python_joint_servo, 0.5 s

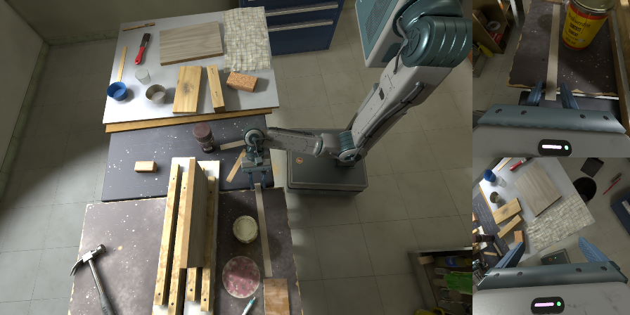R joints 8 110 135 -84 60 66, 438 -382 429, 42 9 -90, -28 -93 -23, 110. L joints 5 9 98 -35 -107 -92, 462 441 29, -11 68 -73, 99 16 0, 36. Torso joints 934. Camera 452 714 959, 10 -39 -92, -99 -7 -8
right.servo_j([0.148, 1.920, 2.356, -1.473, 1.055, 1.159])
right.gripper.move(0.110)
left.servo_j([0.092, 0.162, 1.715, -0.613, -1.862, -1.602])
left.gripper.move(0.036)
torso.move(0.934)

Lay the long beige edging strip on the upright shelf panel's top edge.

left.servo_j([0.087, 0.155, 1.682, -0.613, -1.831, -1.579])
